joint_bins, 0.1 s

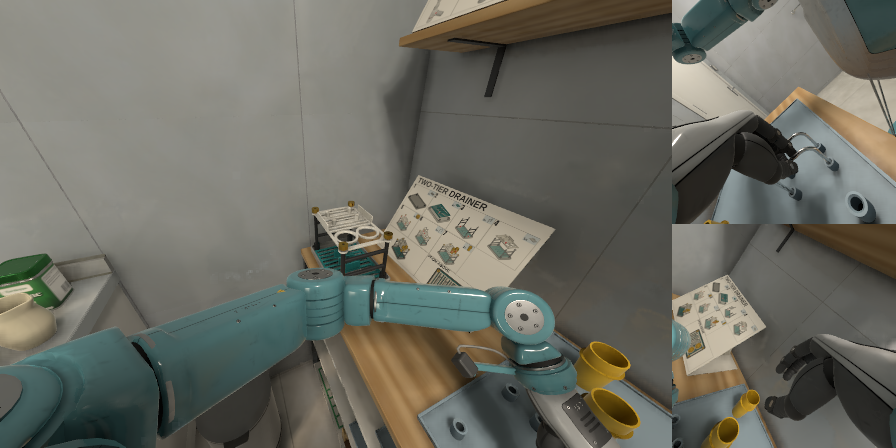R joints 126 58 -87 133 60 -82 77, 518 -198 303, 34 4 -94, 94 0 34, 36, tips 15 21 124, 24 72 125, 6 72 126. L joints 81 1 -75 77 105 -68 -57, 406 -146 81, -11 -17 -98, 53 82 -20, 1, tips 15 -37 124, 24 -53 126, 6 -54 125. Torso joints 208. Base. Head 34 29. Camera 186 50 507, 73 48 -49, 55 -83 0

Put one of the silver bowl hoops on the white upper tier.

128 128 128 128 128 128 128 94 128 128 128 128 128 128 128 128 128 129 128 129 129 128 127 129 0 128 128 128 128 128 128 128 128 128 128 128 128 128 128 128
